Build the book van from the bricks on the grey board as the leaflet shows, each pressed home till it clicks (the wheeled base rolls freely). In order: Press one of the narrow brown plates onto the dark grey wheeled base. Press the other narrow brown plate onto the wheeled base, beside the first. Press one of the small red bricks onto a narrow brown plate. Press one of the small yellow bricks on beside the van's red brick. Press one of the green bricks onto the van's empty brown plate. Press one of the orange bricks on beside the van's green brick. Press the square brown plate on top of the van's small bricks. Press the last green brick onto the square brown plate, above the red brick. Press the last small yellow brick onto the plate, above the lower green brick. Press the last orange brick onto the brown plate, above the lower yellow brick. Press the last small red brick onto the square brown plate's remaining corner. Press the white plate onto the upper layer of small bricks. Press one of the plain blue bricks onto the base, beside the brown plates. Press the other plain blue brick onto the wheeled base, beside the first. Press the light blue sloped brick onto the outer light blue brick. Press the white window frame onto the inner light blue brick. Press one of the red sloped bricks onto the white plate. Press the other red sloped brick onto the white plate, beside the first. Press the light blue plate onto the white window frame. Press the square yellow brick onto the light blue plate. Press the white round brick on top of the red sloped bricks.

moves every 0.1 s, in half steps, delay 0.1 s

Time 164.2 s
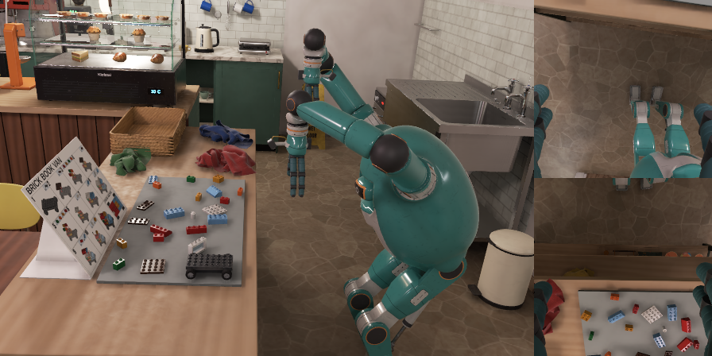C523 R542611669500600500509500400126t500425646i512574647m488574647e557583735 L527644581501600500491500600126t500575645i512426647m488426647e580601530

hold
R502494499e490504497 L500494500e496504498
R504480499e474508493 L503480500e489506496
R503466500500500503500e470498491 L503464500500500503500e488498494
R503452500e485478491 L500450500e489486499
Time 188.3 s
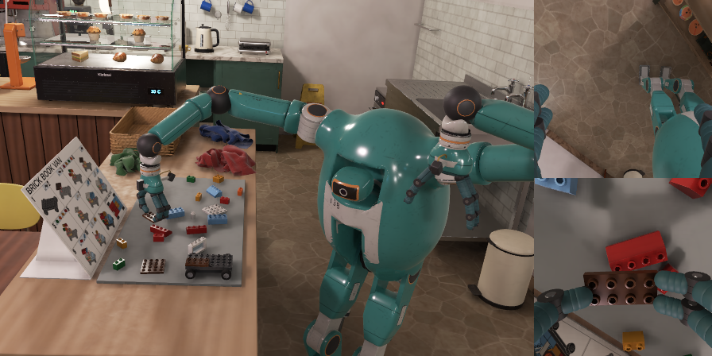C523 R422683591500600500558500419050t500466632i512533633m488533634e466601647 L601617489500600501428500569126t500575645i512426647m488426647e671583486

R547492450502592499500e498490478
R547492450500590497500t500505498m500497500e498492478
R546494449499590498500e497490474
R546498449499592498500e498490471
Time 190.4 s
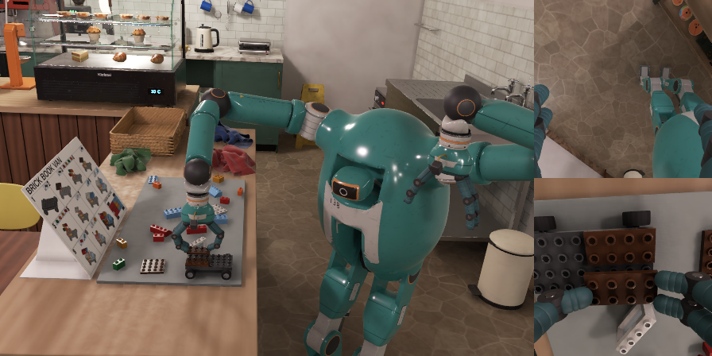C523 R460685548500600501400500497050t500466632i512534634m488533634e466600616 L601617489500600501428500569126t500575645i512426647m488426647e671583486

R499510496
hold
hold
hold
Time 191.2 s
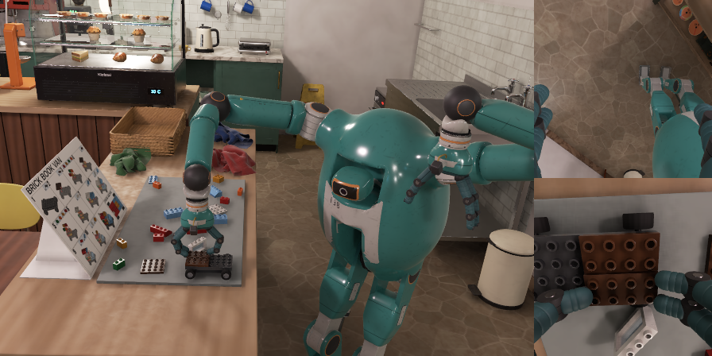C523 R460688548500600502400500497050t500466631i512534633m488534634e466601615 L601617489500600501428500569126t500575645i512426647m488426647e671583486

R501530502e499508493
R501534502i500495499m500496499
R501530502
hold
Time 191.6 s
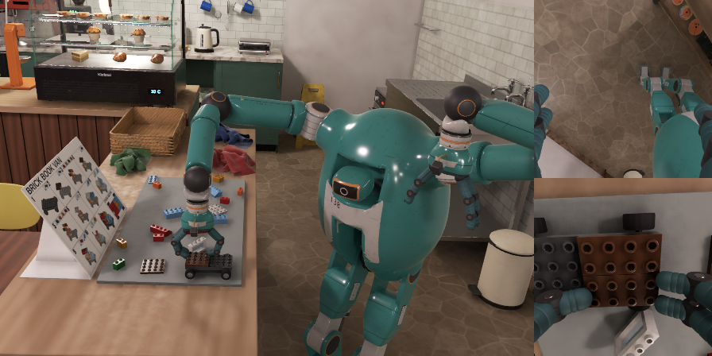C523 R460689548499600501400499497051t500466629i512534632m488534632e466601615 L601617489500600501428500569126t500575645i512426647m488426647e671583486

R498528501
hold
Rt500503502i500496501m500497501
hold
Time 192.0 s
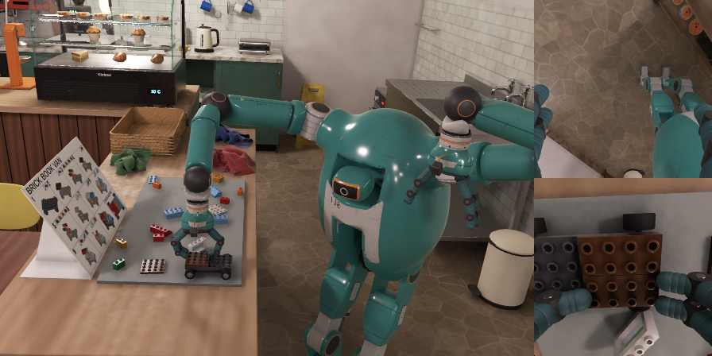C523 R460689548500600501400500497052t500466629i512535631m488534632e466601615 L601617489500600501428500569126t500575645i512426647m488426647e671583486

R501524502t500502501i500498501m500498501
R501510502t500501500i500499500m500499500
R500500500t500500501i500501502m500501502
R498496501t500498504i500503504m500503504
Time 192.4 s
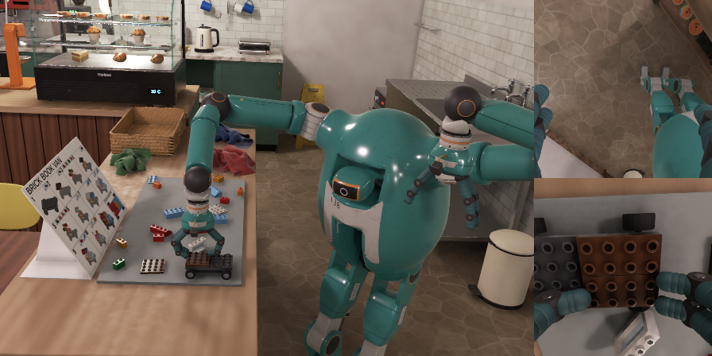C523 R460689548500600501400500496052t500465629i512534631m488534632e466601615 L601617489500600501428500569126t500575645i512426647m488426647e671584486

R500488500t500497505i500503505m500503505
R500476500t500495508i500505507m500505507
R500474500
R500486500t500498504i500501503m500502503
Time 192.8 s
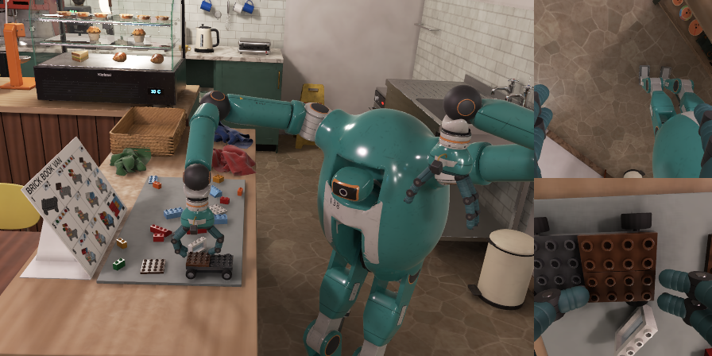C523 R460685548500600501400500497061t500461636i512540638m488539639e466599616 L601617489500600500428500569126t500575645i512426647m488426647e671583486

hold
Rt500500501i500499501
Rm500499500
hold
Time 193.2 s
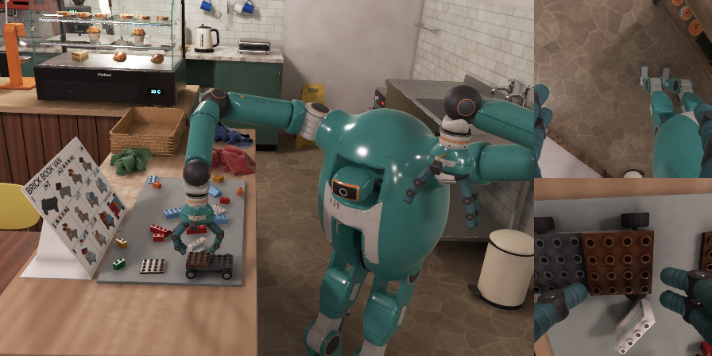C523 R460684548500600502400500497063t500460639i512540640m488540640e466598616 L601617489500600500428500569126t500575645i512426647m488426647e671583486

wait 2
Rt500499500
R500504500
hold
R500504500
hold
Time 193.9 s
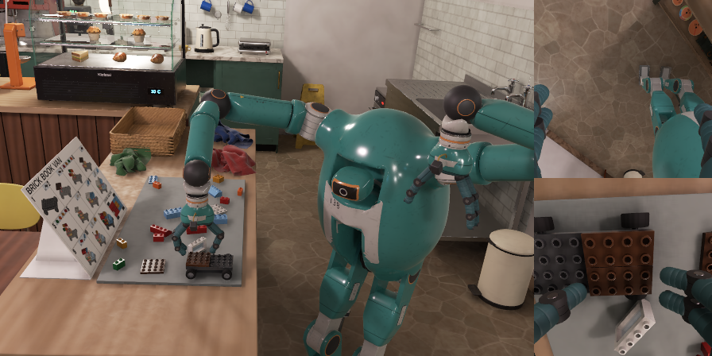C523 R460684548500600502400500497064t500459639i512540641m488540640e466599616 L601617489500600501428500569126t500575645i512426647m488426647e671583486

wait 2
Rt500497502i500503501m500502502
Rt500488506i500510505m500512506
Rt500476507i500519507m500521507
Rt500475504i500525505m500527504
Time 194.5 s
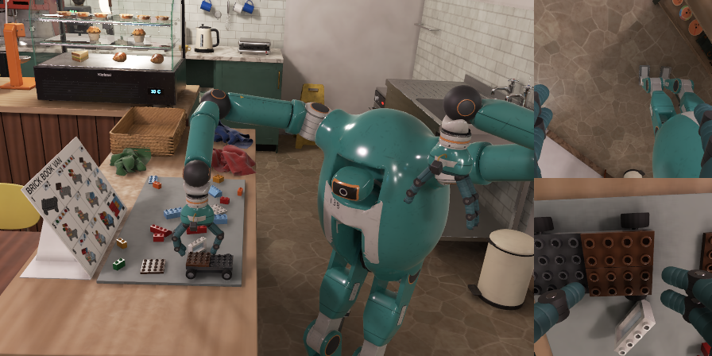C523 R460685548500600502400500497073t500454642i512544643m488544643e466599616 L601617489500600501428500569126t500575645i512426647m488426647e671583486

Rt500480501i500523501m500517502
Rt500489499m500512499
Rt500494499
hold
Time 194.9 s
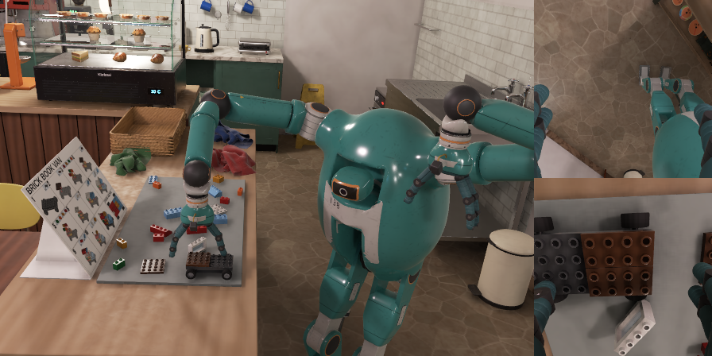C523 R460685548500600502400500497126t500427646i512572647m488571647e466599616 L601617489500600501428500569126t500575645i512426647m488426647e671583486

Rt500501500i500499500m500499500
R503494513500498500500t500511500i500490500m500490500
R503486530500494500500t500512500i500489500m500488500
R506482556500488500500t500510499i500490499m500489499
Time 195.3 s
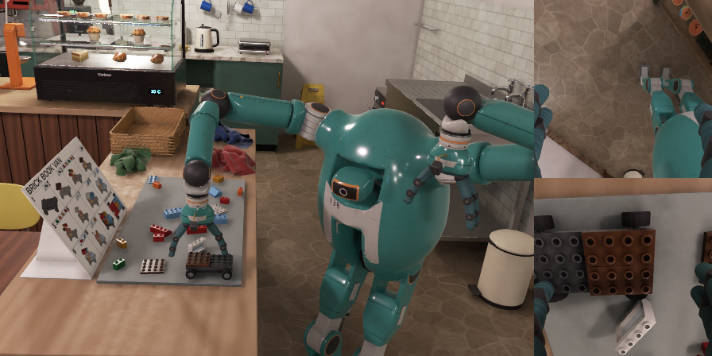C523 R460684550500600502400500495118t500432646i512567647m488566647e466597619 L601617489500600501428500569126t500575645i512426647m488426647e671583486

R509484579500482500500t500507499i500490499m500490499
R511488598500472500500t500506500i500489500m500489500e503476594
R514492611499464498500t500506500i500488500m500488500e511476608
R515494616499458498500t500506500i500488500m500488500
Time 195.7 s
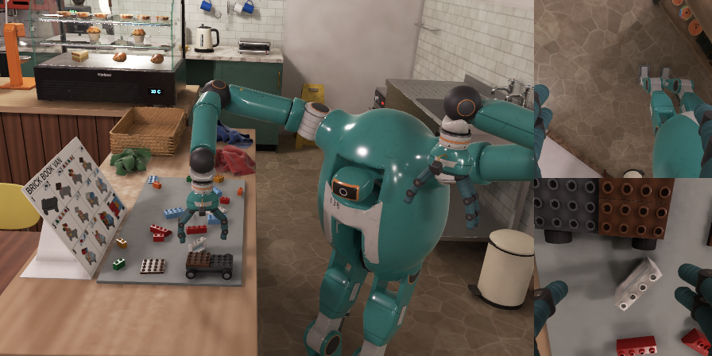C523 R462681568499600501402500478095t500442646i512554647m488553647e466593640 L601617489500600501428500569126t500575645i512426647m488426647e671584486

R516494617500454500500t500507500i500488500m500488500
R515498616502452499500t500508500i500488500m500488500
R513500614502450499500t500509500i500488500m500488500
R515500616500448500500t500509500i500488500m500488500
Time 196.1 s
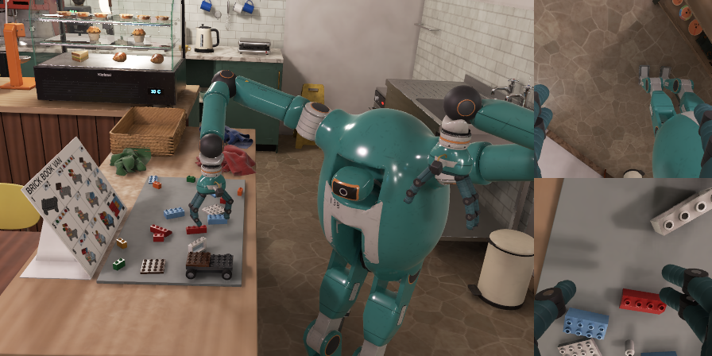C523 R465680594499600501416500445071t500450646i512539647m488538647e474592665 L601617489500600501428500569126t500575645i512426647m488426647e671583486

R515500616499448498500t500509500i500488500m500488500
R512498615499450498500t500509500i500488500m500489500
R512500615500452500500t500511500i500495500m500495500
R513502614500454500500t500512500i500495500m500496500e594502584
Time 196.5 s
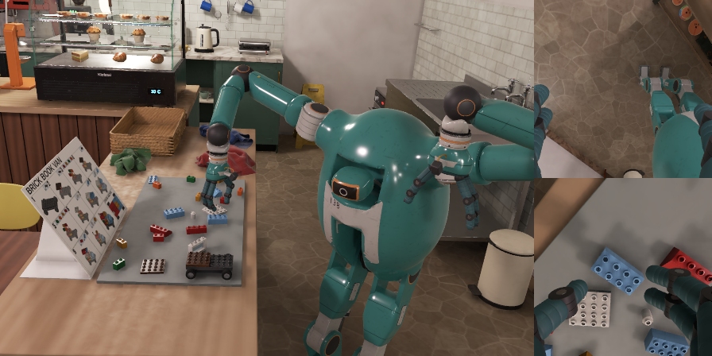C523 R468679621500600500443499418046t500462646i512525647m488524647e492591688 L601617489500600501428500569126t500575645i512426647m488426647e671583486

R513502614500458500500t500512500e599504575
R510502604500466500500t500504499i500496499m500496499e591500558
R509502589501476502500t500501500i500499500m500499500e578498541
R506502566501484502500t500504499i500498500m500498500e558498526
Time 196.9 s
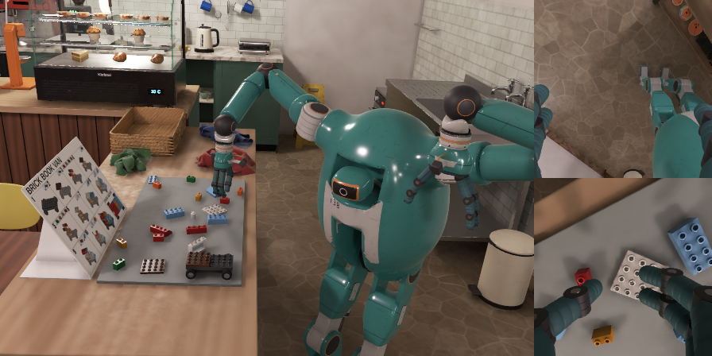C523 R471680645500600499469499405032t500472645i512521646m488521646e512591702 L601617489500600501428500569126t500575645i512426647m488426647e671583486

R503502546502490499500t500513497i500492498m500493498e537500514
R501500524t500504500i500501500m500501500
hold
R500500500
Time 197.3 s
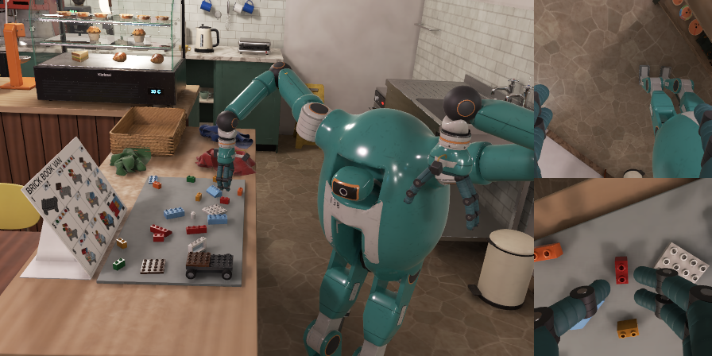C523 R472680654500600500474500403022t500479645i512519646m488519646e518591704 L601617489500600501428500569126t500575645i512426647m488426647e671583486

hold
hold
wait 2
R500498500
hold
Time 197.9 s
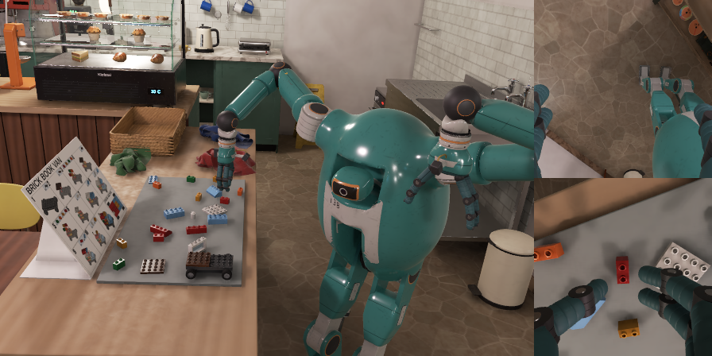C523 R472680654500600500474500403027t500477645i512522646m488521646e517591704 L601617489500600501428500569126t500575645i512426647m488426647e671583486

hold
R496524501
R491550502
R492552503
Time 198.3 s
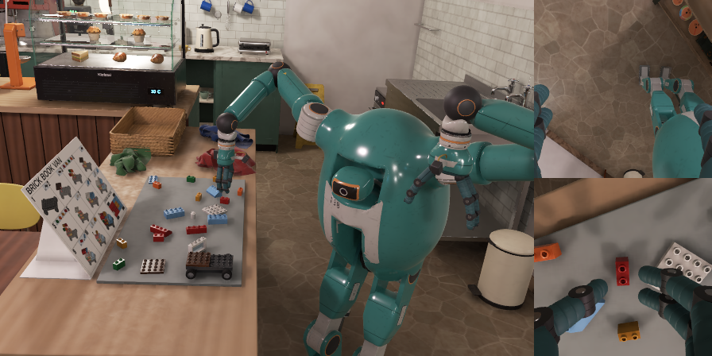C523 R472684654500600500474500403028t500477645i512522646m488521646e516591704 L601617489500600501428500569126t500575645i512426647m488426647e671583486

R498542501
R500528500
R500518500
hold
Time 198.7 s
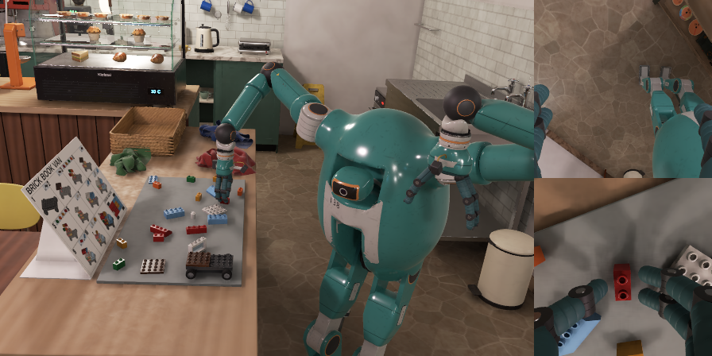C523 R471692654500600500474500403028t500477645i512522646m488522646e510591701 L601617489500600501428500569126t500575645i512426647m488426647e671583486

hold
hold
Rt500505500i500496500m500496500
hold
Rt500505500i500495500m500496500
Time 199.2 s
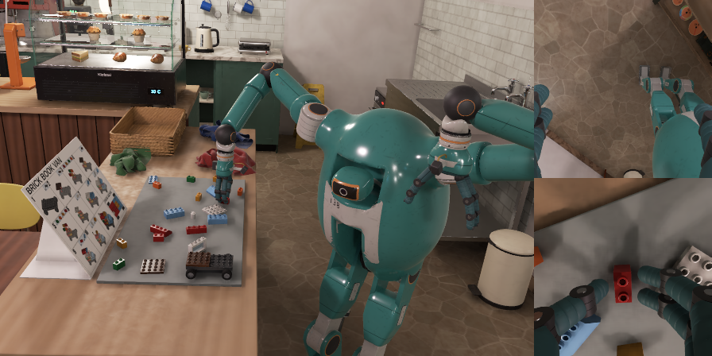C523 R471692654500600500475500403022t500481645i512520646m488519646e509591701 L601617489500600501428500569126t500575645i512426647m488426647e671583486

Rt500505500i500495500m500496500
Rt500505500i500495500m500496500
Rt500505500i500495500m500496500
Rt500499500i500498500m500495500
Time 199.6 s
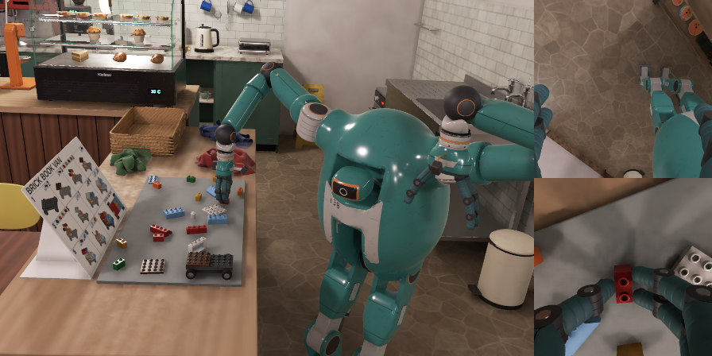C523 R471692654500600500475500403013t500485646i512515647m488515647e509591701 L601617489500600501428500569126t500575645i512426647m488426647e671583486

Rt500507497i500495498m500496498
Rt500514493i500490496m500491496
Rt500520490i500486494m500488494
R502496499m500487495
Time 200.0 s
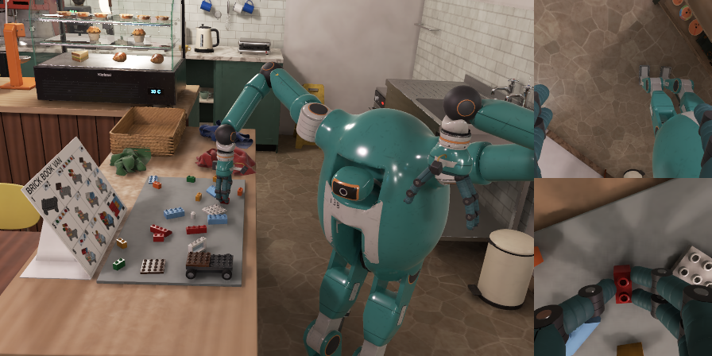C523 R471692654500600500474500403010t500487645i512514646m488514646e509591701 L601617489500600501428500569126t500575645i512426647m488426647e671583486

R500484497t500518492e511506507
R497476480
R494474454500498500500
R492476428500496500500
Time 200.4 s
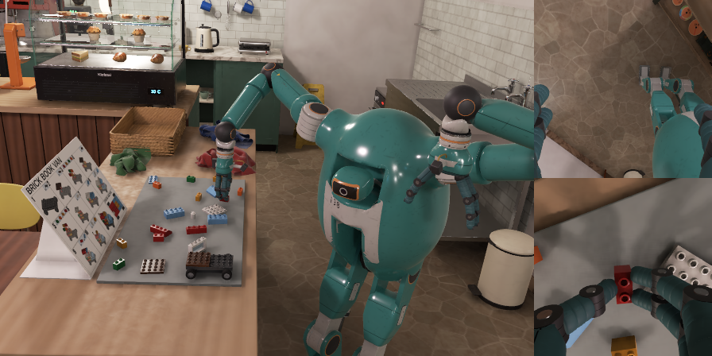C523 R470688649500600500475500403010t500487645i512514646m488514646e508591700 L601617489500600501428500569126t500575645i512426647m488426647e671583486

R487478406500496500500
R485480390500494500500
R484482383500492500500
R485484380500490500500
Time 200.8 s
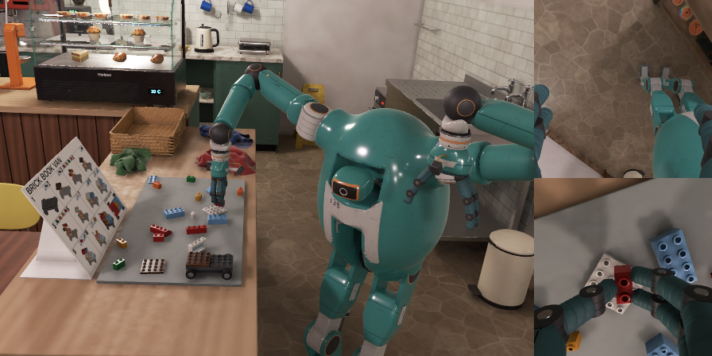C523 R467683625500600500480500402010t500487645i512514646m488514646e491591688 L601617489500600501428500569126t500575645i512426647m488426647e671583486

R486486379500490500500
R486486379500490500500
R485488377500490500500e436494390
R483490378500488500500
